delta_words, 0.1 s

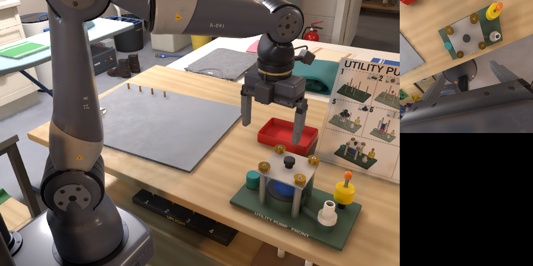R 133 404 659, 0 100 0, 77 0 -64, 108. Base. Camera 651, -2 53 85, 100 4 0

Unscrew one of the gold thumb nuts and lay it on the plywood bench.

R down 5 away 5 cw 26 close 40 B500500500
